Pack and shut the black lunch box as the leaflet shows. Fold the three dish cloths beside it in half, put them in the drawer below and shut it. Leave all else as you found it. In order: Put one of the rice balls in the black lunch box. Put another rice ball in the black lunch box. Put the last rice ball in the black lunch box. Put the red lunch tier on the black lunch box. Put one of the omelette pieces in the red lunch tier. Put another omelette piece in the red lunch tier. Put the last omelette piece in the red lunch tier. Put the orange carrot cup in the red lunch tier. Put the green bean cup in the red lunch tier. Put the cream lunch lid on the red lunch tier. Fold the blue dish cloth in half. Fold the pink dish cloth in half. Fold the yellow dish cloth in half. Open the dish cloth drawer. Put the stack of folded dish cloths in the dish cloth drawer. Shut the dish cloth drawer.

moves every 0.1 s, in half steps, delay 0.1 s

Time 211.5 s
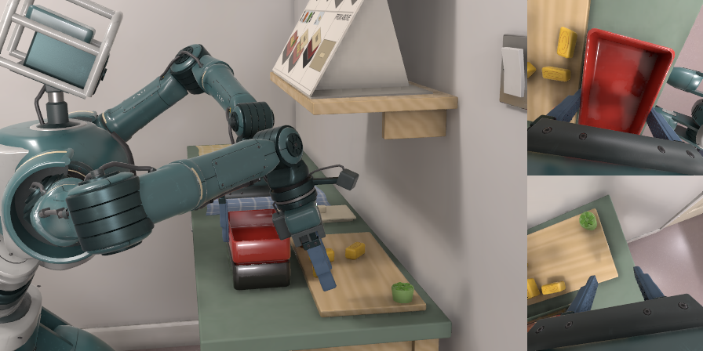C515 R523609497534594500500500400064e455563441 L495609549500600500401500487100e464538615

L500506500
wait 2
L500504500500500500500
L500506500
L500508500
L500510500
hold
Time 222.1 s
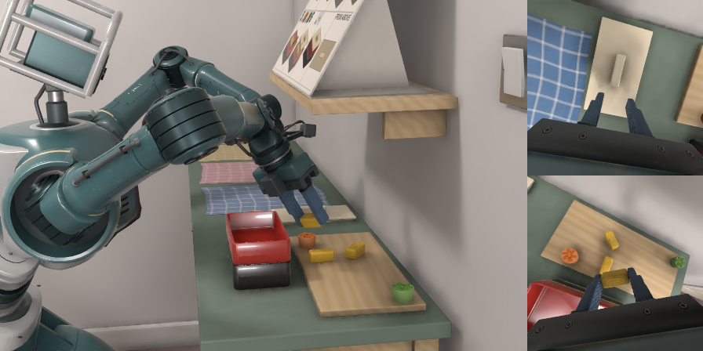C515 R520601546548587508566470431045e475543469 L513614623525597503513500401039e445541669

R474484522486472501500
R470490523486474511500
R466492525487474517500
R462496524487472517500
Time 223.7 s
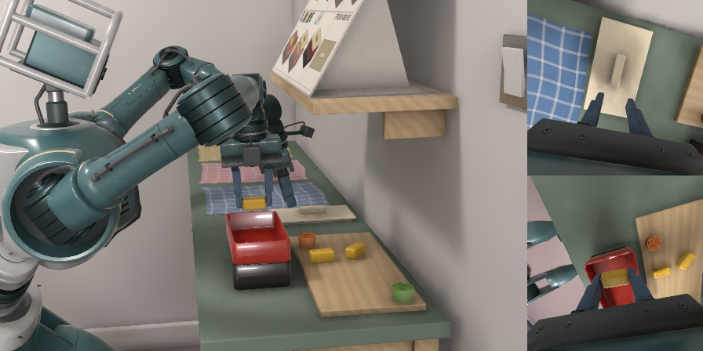C515 R493599563503600501600497509045e483541488 L513614623525597503513500401039e445541669

R495504503499494504500
hold
R500500500
hold
hold
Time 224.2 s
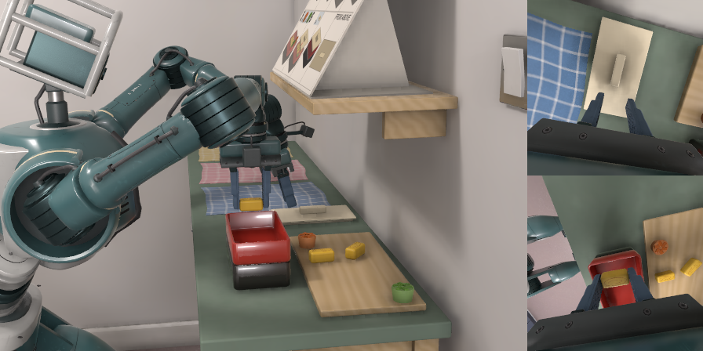C515 R492600564500600500599500513045e484542489 L513614623525597503513500401039e445541669

R500504500
R500510500
R500516500
R500520500
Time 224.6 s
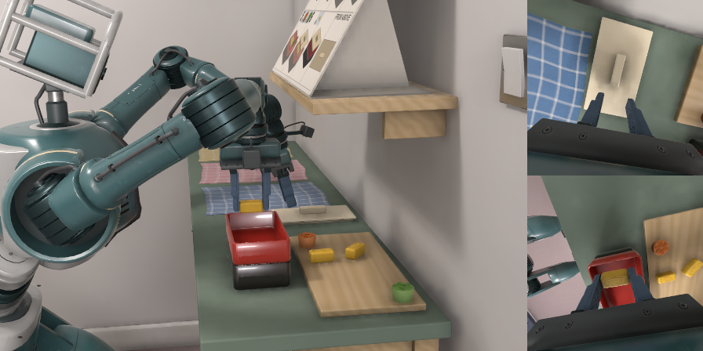C515 R492601564500600500599500513045e484542489 L513614623525597503513500401039e445541669

R502522500
R502524500
R500526500
R500526500
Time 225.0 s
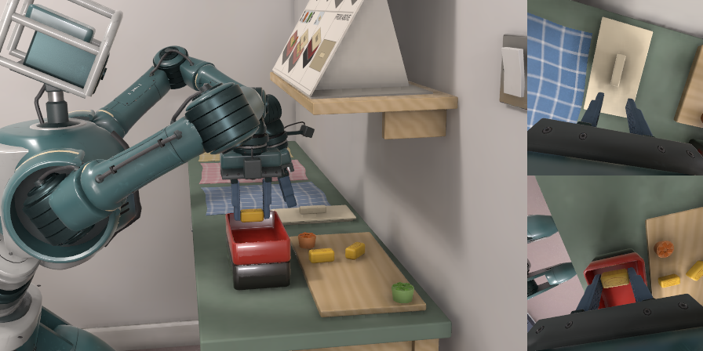C515 R492606564500600500599500513045e485544489 L513614623525597503513500401039e445541669

R500524500
R500520500
R500516500
R502512500e498498502
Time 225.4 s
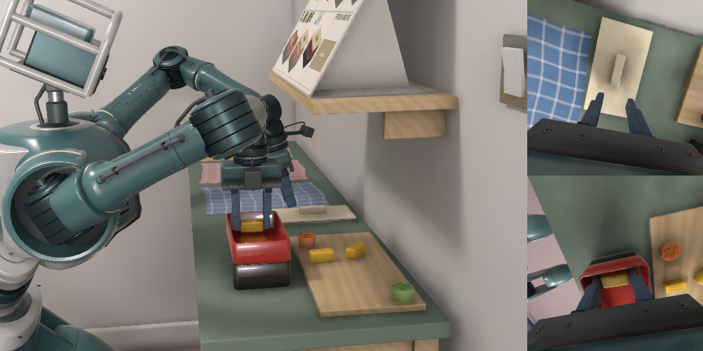C515 R492611564500600500599500513045e486546489 L513614623525597503513500401039e445541669

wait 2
R500502500
hold
R500502500500500500510
hold
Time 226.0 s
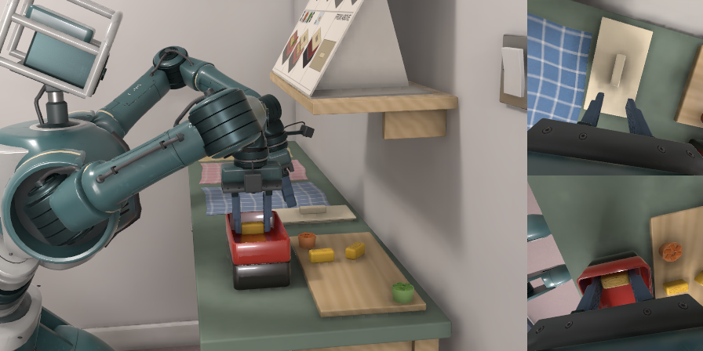C515 R492612564500600500599500513045e486546490 L513614623525597503513500401039e445542669

hold
hold
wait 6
R500492500
R500484500
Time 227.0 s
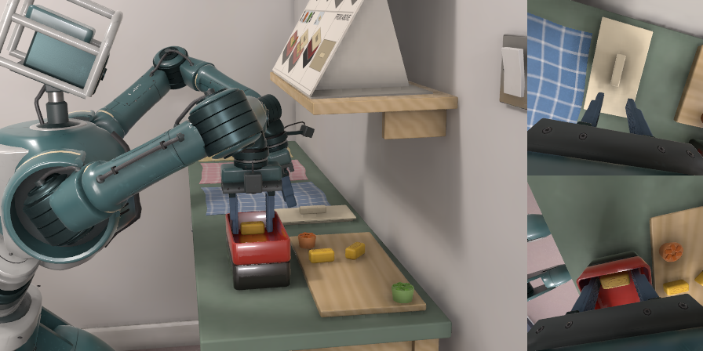C515 R492612564500600500599500513055e486546490 L513614623525597503513500401039e445542669

R500474500
R500468500
R500464500
R500466500500500498503
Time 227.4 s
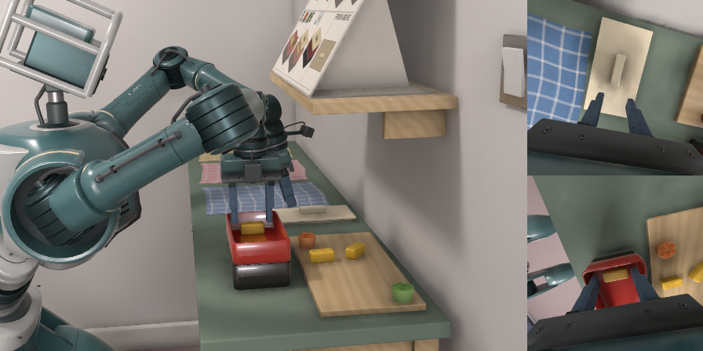C515 R492606564500600500599500513055e485544489 L513614623525597503513500401039e445542669

R505470497500500492500
R515474495503498483503
R531478490505498474500
R544482485506500470500
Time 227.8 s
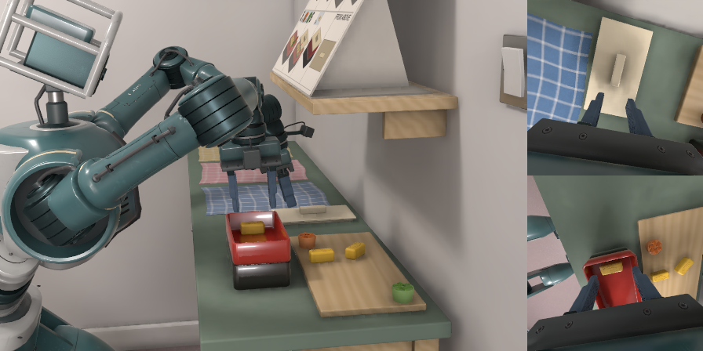C515 R494600563509600501599491514059e483541488 L513614623525597503513500401039e445542669

R552486483505500466500
R556494484505500466500
R562500485505500466500e488496480
R566504484503500467500
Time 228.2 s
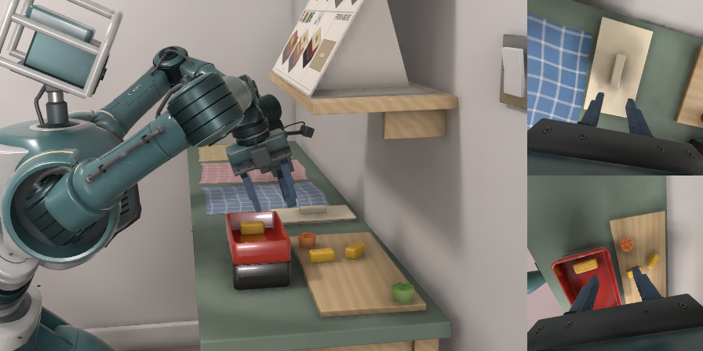C515 R506598560532595506594468513059e480540483 L513614623525597503513500401039e445542669

R560508483502498471500
R554514483502498479500
R545530482501498494500
R539546480499500506500
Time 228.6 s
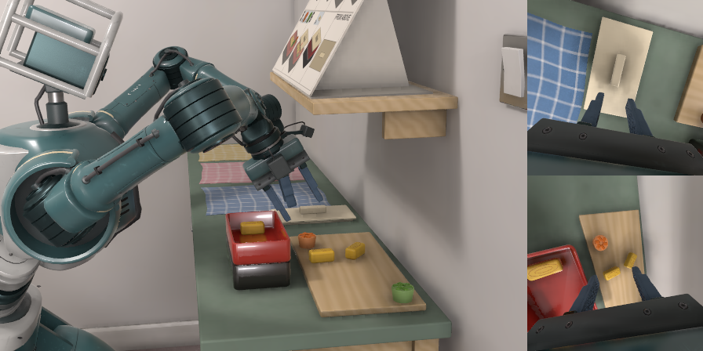C515 R518600557548587508586451513059e479541479 L513614623525597503513500401039e445542669

R529552482498500511500
R523548483497498513500
R516538487496498521500
R508528488496500529500
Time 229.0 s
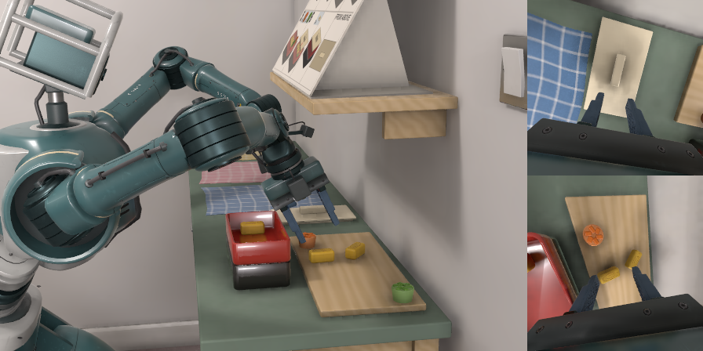C515 R524610553540591507590459515059e482547477 L513614623525597503513500401039e445542669

R504522489494500532500e513512514
R502520489494498532500e514510518
R498514492494498532500
R497510495495500527500
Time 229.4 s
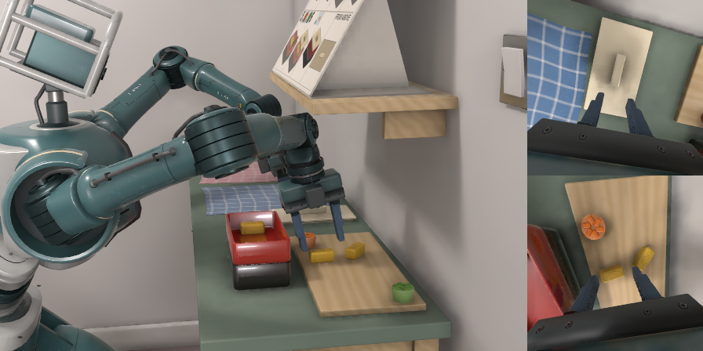C515 R525615550518598503597482517059e485551479 L513614623525597503513500401039e445541669

R498504498496500521500
R498502498497500515500
R498500500500500508500
hold
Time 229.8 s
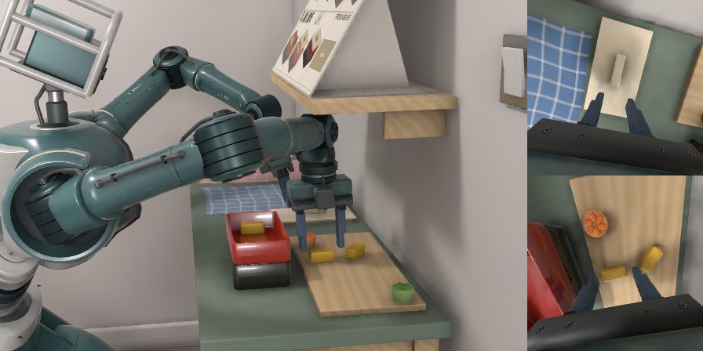C515 R524616550504600500599496517059e488553483 L513614623525597503513500401039e445541669

hold
hold
R500504498
R500508498498500500500
R500512500498500502500
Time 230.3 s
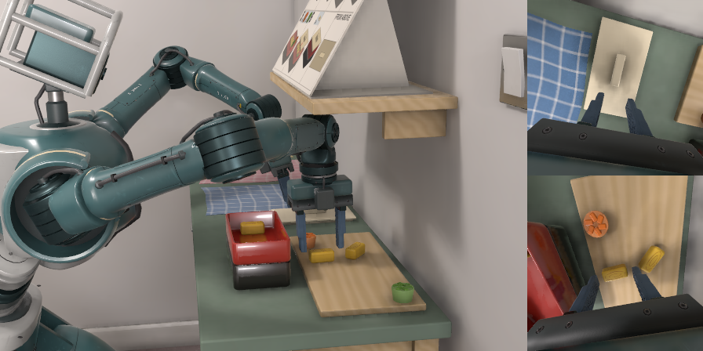C515 R524616550503600501599497517059e488553483 L513614623525597503513500401039e445541669

R500514500499500504497
R500514500
R500514500500500502500
R498512500500500502500
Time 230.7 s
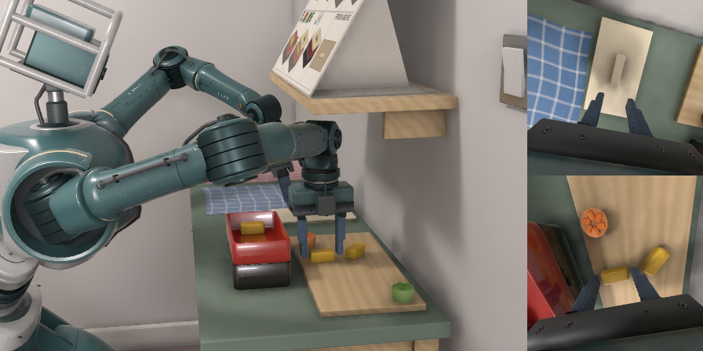C515 R524619550501600500599499517056e489555484 L513614623525597503513500401039e445541669

R500508500
R500504500
hold
hold
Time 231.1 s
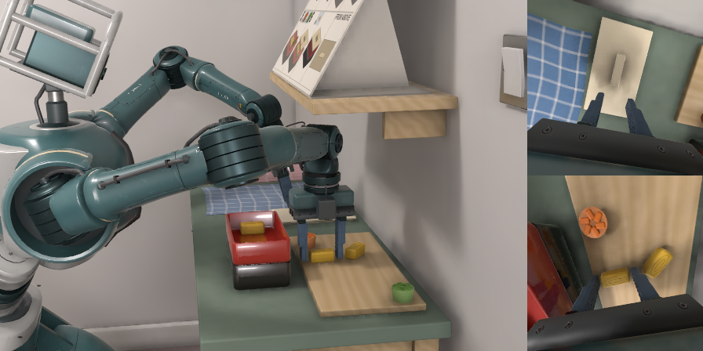C515 R524621550500600500599500517056e489556484 L513614623525597503513500401039e445541669

hold
R500500500500500500497
R500500500500500500496
hold
R500500500500500500497
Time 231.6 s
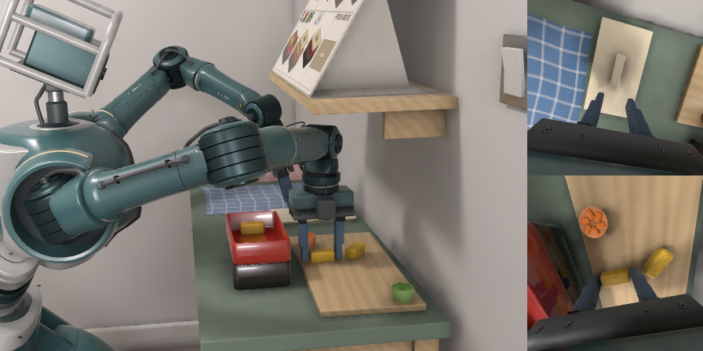C515 R524621550500600500599500517052e489556484 L513614623525597503513500401039e445541669

hold
R500500500500500500497
hold
R500500500500500500497
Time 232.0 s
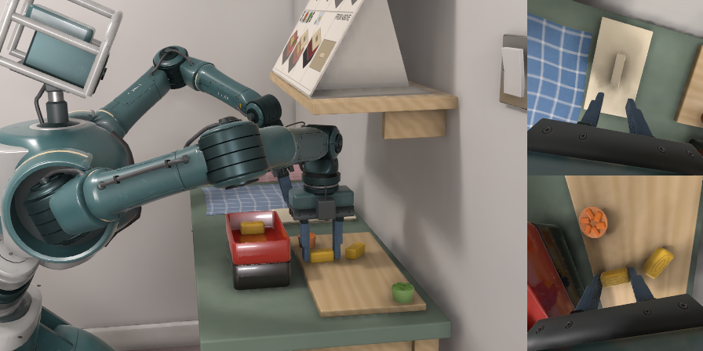C515 R524621550500600500599500517046e489556484 L513614623525597503513500401039e445541669

hold
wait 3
R500494500
R500486500500500498500
R502478500501500494500
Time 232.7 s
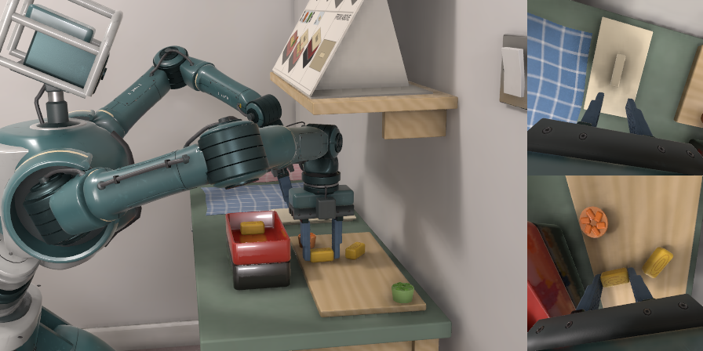C515 R524620550500600500599500517044e489556484 L513614623525597503513500401039e445541669

R502476500502500489500
R504476501504500479500
R505478503506502468500
R503482504505502464500
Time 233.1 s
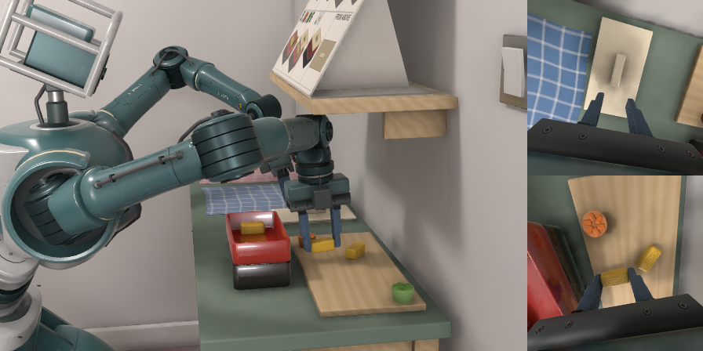C515 R525615550512599502598488517044e487553482 L513614623525597503513500401039e445541669

R501482506507502464500
R498478509507500466500e480476482
R493472508506500468500e479474486
R487460507503500475500e480474490
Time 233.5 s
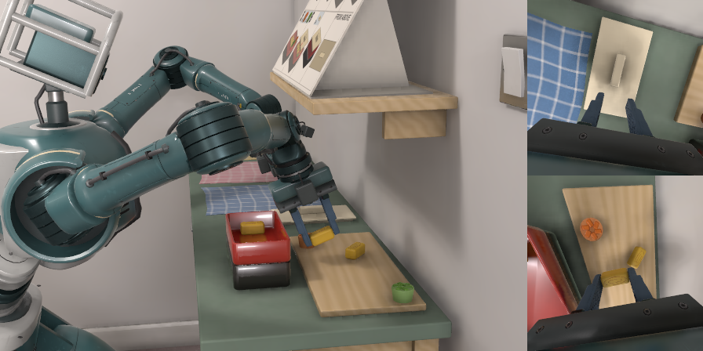C515 R524611551537593507591462515044e483549477 L513614623525597503513500401039e445541669

R481450506503502483500e480474492
R475446507503502487500
R467450507502502489500
R457466507499500504500
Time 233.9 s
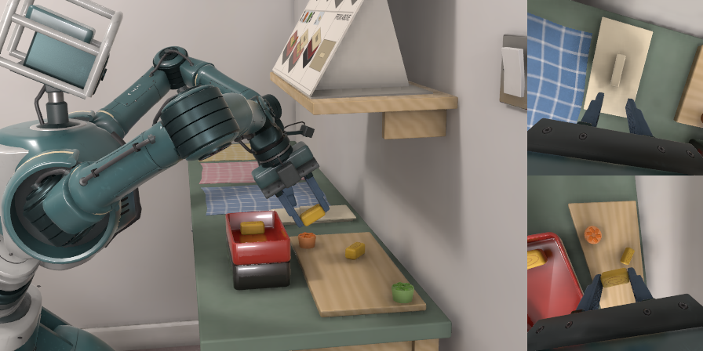C515 R520600553549587508586450513044e479543475 L513614623525597503513500401039e445542669

R446482507496500521500
R438492507497500533500
R432496508496500538500
R436502507494500538500e506494517
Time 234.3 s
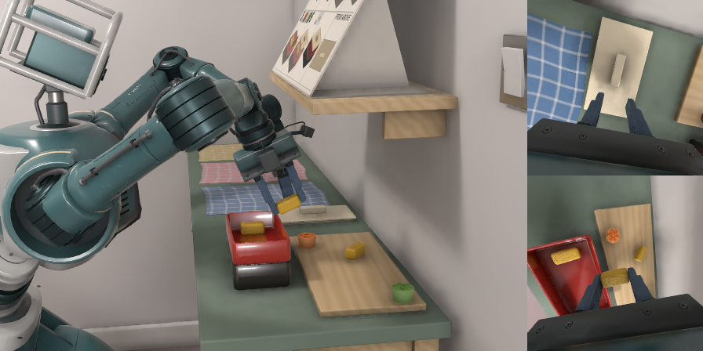C515 R508596554535593506593464513044e477540476 L513614623525597503513500401039e445542669

R444506506493502536500
R452510506495502534500
R460512504496500529500
R472512504497500523500
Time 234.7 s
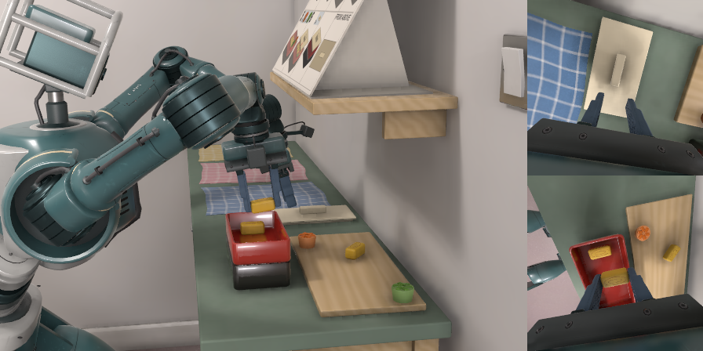C515 R497598555510599502599490513044e479540480 L513614623525597503513500401039e445542669

R480510502497500517500
R490506502
hold
R500500500500500500500
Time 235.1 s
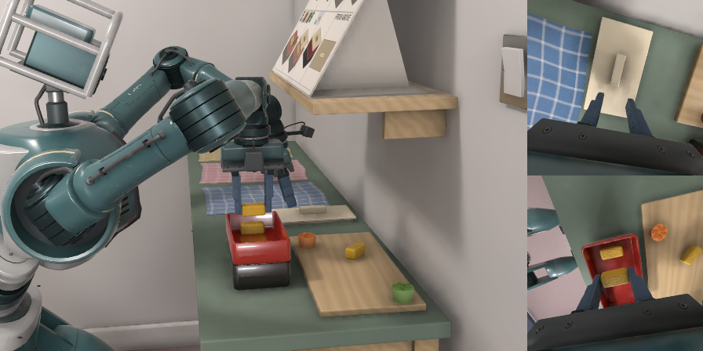C515 R493600556500600500599500513044e481542481 L513614623525597503513500401039e445542669

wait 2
R500504500
R500510500
R500516500
R500518500
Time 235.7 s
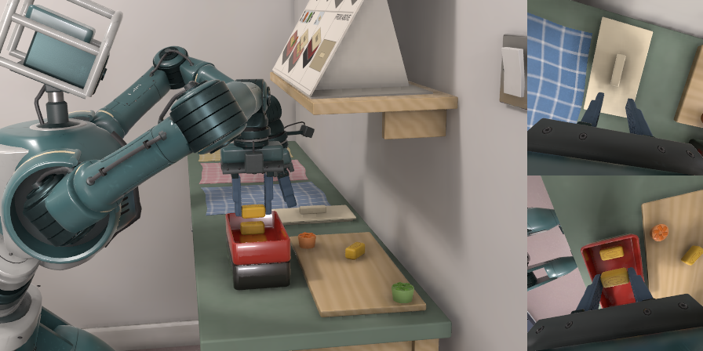C515 R493601556500600500599500513044e481542481 L513614623525597503513500401039e445542669

R500522500
R502524500
R502524500
R500524500
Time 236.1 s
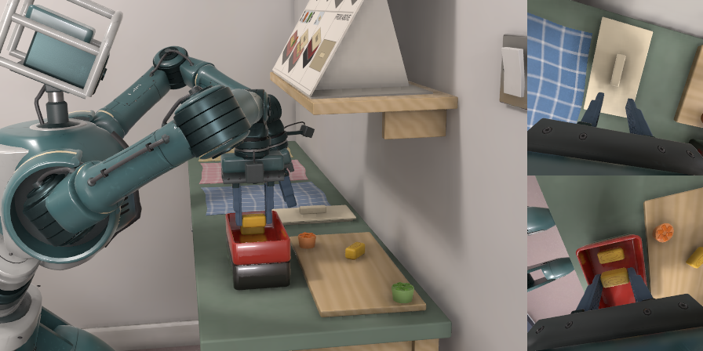C515 R493606556500600500599500513044e482544481 L513614623525597503513500401039e445542669

R500522500e502502502
R500520500
R500514500
R500512500
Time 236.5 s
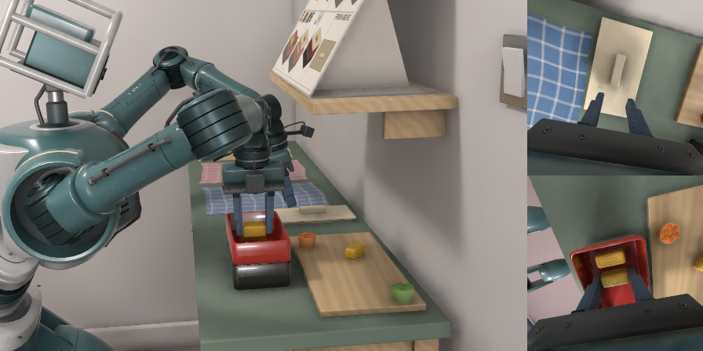C515 R493610556500600500599500513044e483545481 L513614623525597503513500401039e445541669

hold
hold
hold
R500500500500500500511
hold
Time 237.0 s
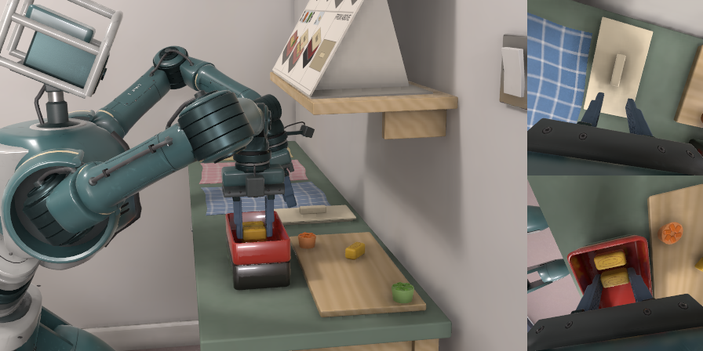C515 R493611556500600500599500513044e483545482 L513614623525597503513500401039e445541669

hold
hold
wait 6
R500492500
R500482500
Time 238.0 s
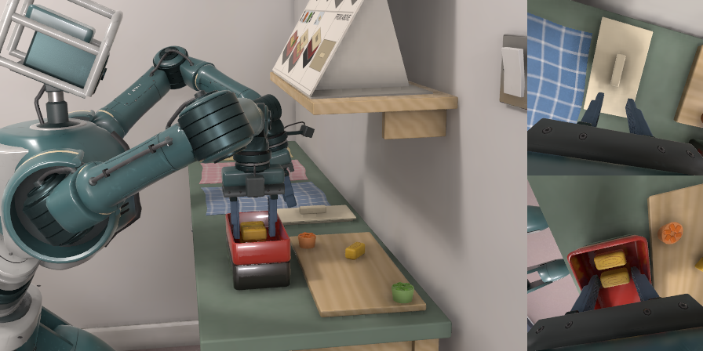C515 R493611556500600500599500513055e483545482 L513614623525597503513500401039e445541669

R500470500
R500466498
R500464500
R502468500500500498500
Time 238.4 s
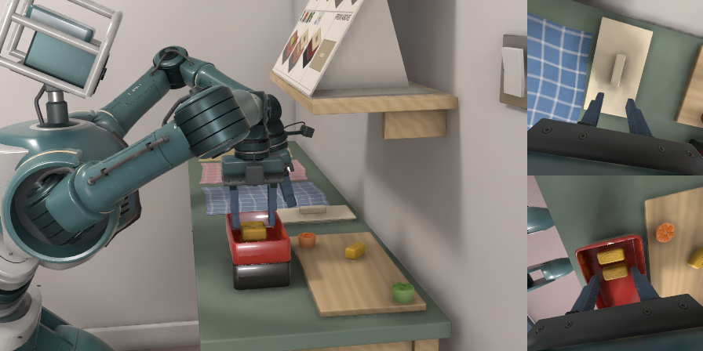C515 R493605556500600500599500513055e482544481 L513614623525597503513500401039e445541669

R510472500501494487500
R522476499501488477504
R537480501502486471500
R547484500503486467500e486488491
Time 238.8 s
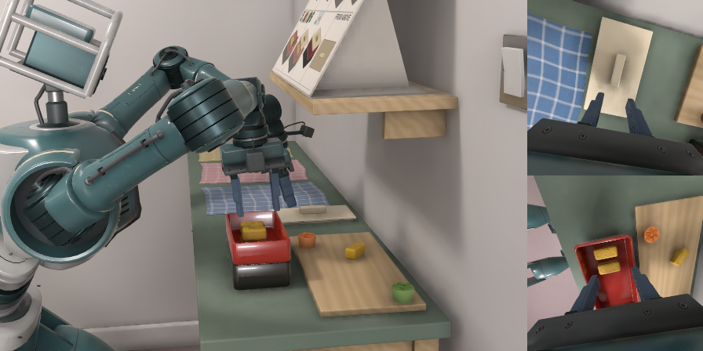C515 R496599556511599501598489519059e480541480 L513614623525597503513500401039e445541669

R551490500503484467500e488490490
R553496499499484467500
R555502501497484468500
R557504500497482468500
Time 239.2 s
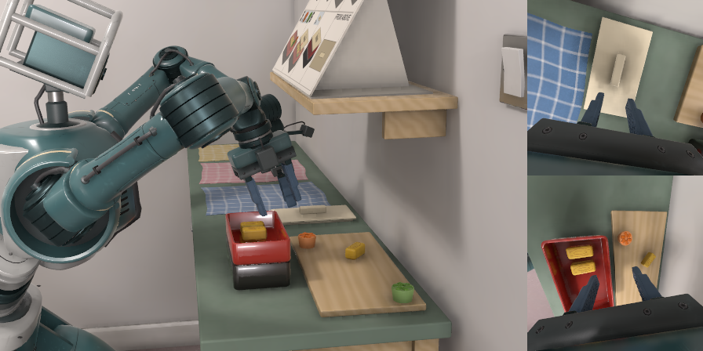C515 R507598556534594505589466530059e478539479 L513614623525597503513500401039e445541669

R555510499497482474500
R549516500496482482500
R545532499492480493500
R540548498488478502500
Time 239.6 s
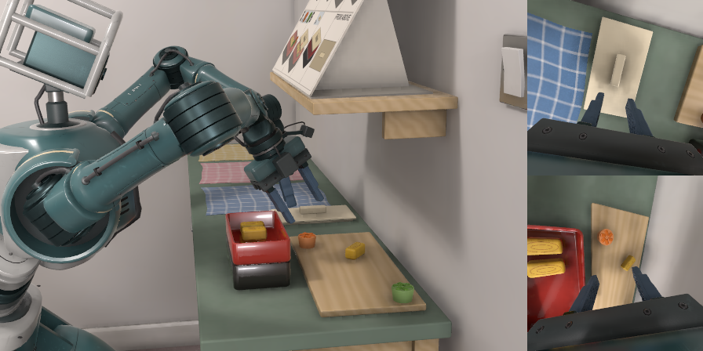C515 R519600556548587508578453542059e479542477 L513614623525597503513500401039e445541669

R538554498488478509500
R538548498488478511500
R539536500487480517500e519518521
R541526500488480523500e521518530
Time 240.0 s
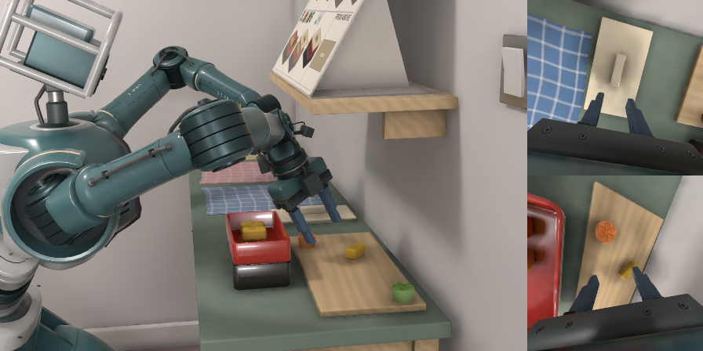C515 R527611555541591507572463559059e484548479 L513614623525597503513500401039e445541669

R539518502489480527500
R539516500490478529500
R535514501490478529500
R529514500492478528500
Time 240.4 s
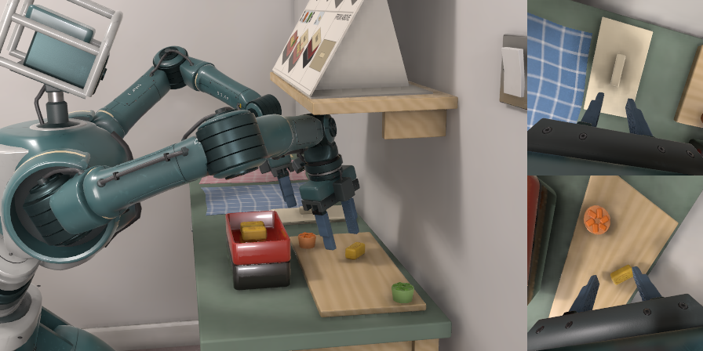C515 R536615556521598504568483571059e488553486 L513614623525597503513500401039e445541669

R522512497494478528500
R516512497493480526500
R508514498495488517500
R502518502
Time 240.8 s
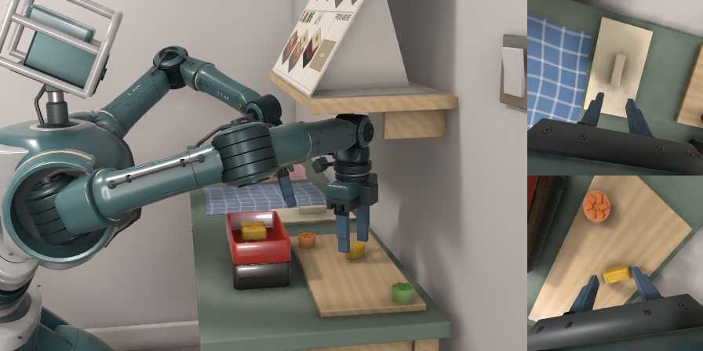C515 R540617555501600500558500581059e493558495 L513614623525597503513500401039e445541669

R500516500
R500514500
hold
R500504500
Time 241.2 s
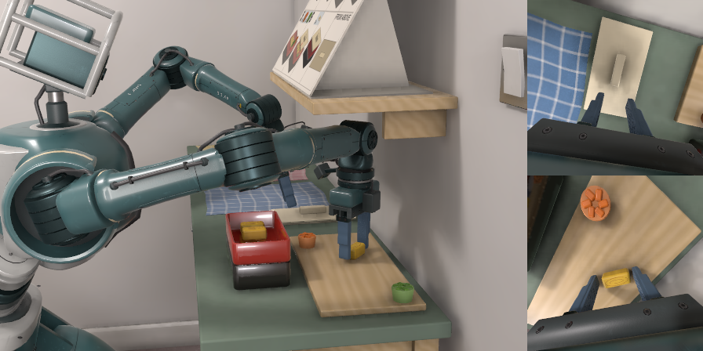C515 R540621555500600500558501581059e494560496 L513614623525597503513500401039e445541669

hold
hold
R500500500500500500497
R500498500500500500496
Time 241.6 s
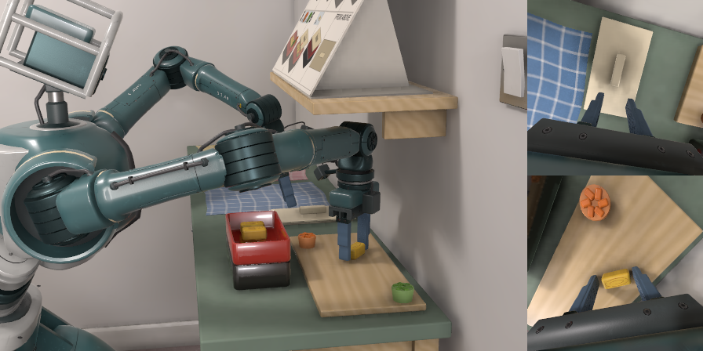C515 R540621555500600500558500581059e494561496 L513614623525597503513500401039e445542669

hold
R500500500500500500497
hold
R500500500500500500497
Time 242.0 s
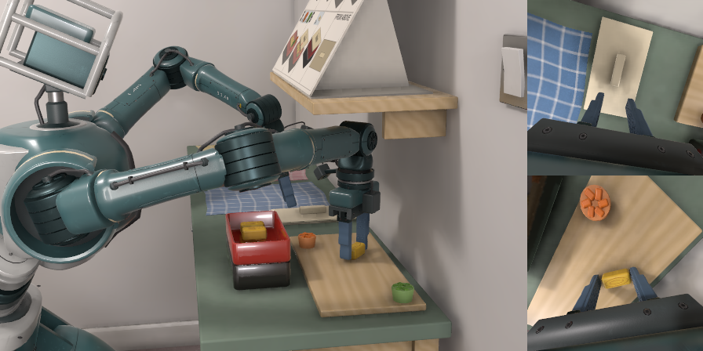C515 R540621555500600500558500581052e494560496 L513614623525597503513500401039e445542669

hold
R500500500500500500497
hold
R500500500500500500497
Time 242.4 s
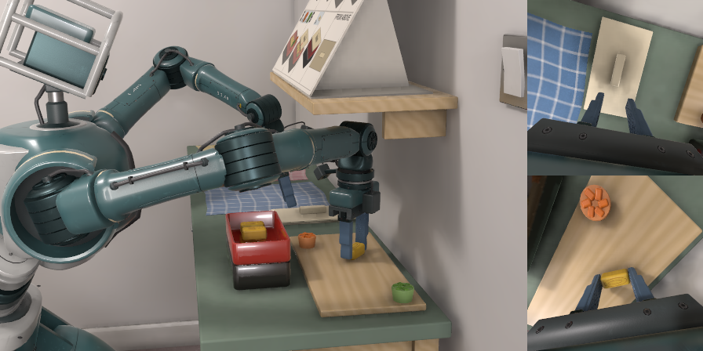C515 R540621555500600500558500581046e494560496 L513614623525597503513500401039e445542669

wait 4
R500494500502500498500
R500490500
R498484500501502494500
R496482499500506492500
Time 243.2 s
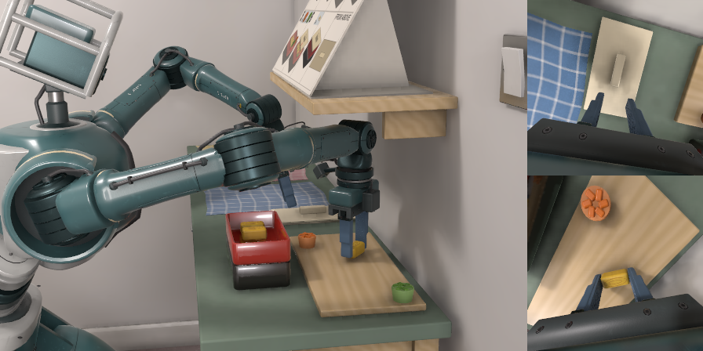C515 R540620555501600500558499581045e493560496 L513614623525597503513500401039e445542669

R489482498503512483500
R483484495505518476500
R474486495509520474500e476468454
R471486496509522474500
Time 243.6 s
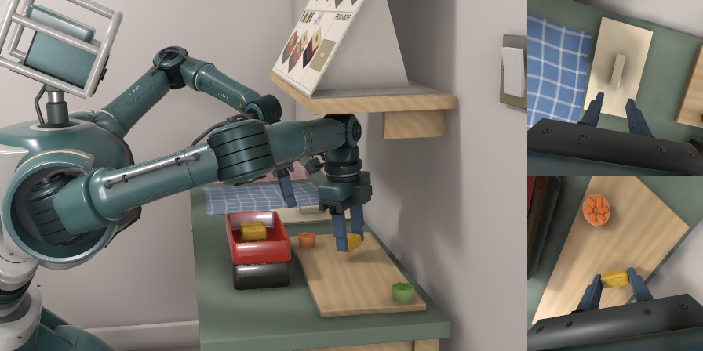C515 R538616555513599502564490576045e491556490 L513614623525597503513500401039e445542669

R466484495509522474500
R464482493511522475500
R464482493514524477500
R464478493514524479500
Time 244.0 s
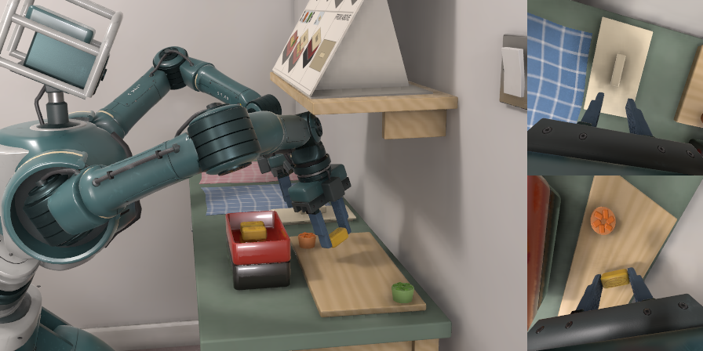C515 R531613554532595506571472564045e485550481 L513614623525597503513500401039e445542669

R466468495513522483500
R468458494512520487500
R471450496510520490500
R473446495511518492500
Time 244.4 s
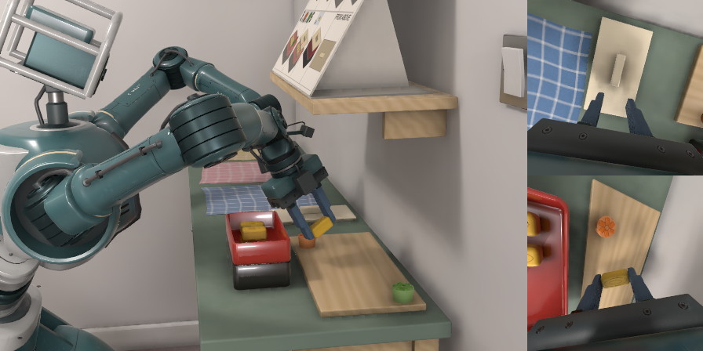C515 R523606552546589508576456549045e480545476 L513614623525597503513500401039e445542669

R468460494508518500500
R462474494508518509500
R454486493504516520500e489484496
R447492493502514528500e492486500
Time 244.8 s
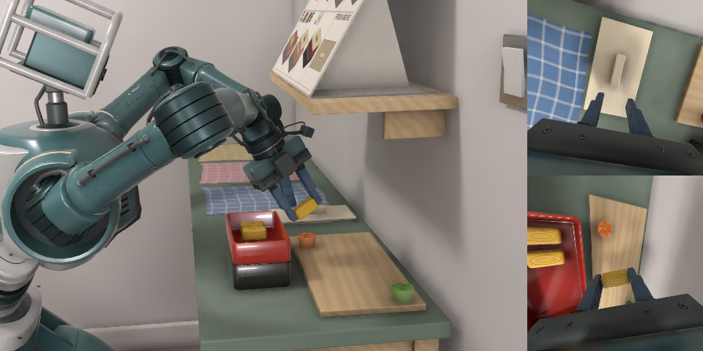C515 R516598551548588508581453535045e477541473 L513614623525597503513500401039e445542669

R445496493501514533500
R447500491501514533500
R451504492499514533500
R456506493497514533500
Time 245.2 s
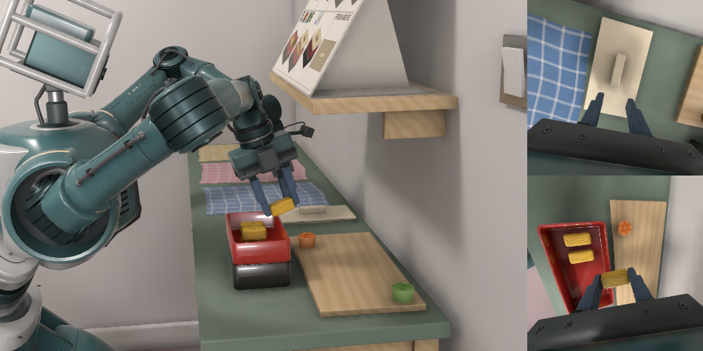C515 R505597549528596505593471525045e475540473 L513614623525597503513500401039e445541669

R460510494496512531500
R466512495497510527500
R474512495498508521500
R483510497499506515500
